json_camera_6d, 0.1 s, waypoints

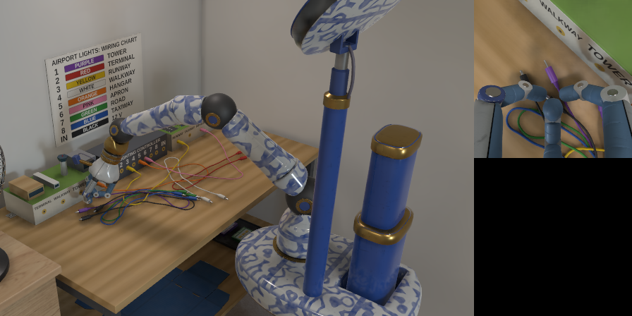R -443 132 1710, -43 85 31, 31 -18 93, 18, tips 0 -18 133, 15 9 133, 14 -8 101. Base. Camera 960, 4 -89 -46
{"arm": {"position": [-0.443, 0.132, 1.710], "rotation": [-0.846, -0.497, 0.191, 0.314, -0.177, 0.933], "gripper": 0.018, "thumb": [0.000, -0.018, 0.133], "index": [0.015, 0.009, 0.133], "middle": [0.014, -0.008, 0.101]}, "base": [0.000, 0.000, 0.000]}

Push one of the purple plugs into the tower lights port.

{"arm": {"position": [-0.443, 0.132, 1.710], "rotation": [-0.846, -0.497, 0.191, 0.314, -0.177, 0.933], "gripper": 0.021, "thumb": [0.000, -0.018, 0.133], "index": [0.016, 0.009, 0.132], "middle": [0.018, -0.010, 0.095]}, "base": [0.000, 0.000, 0.000]}
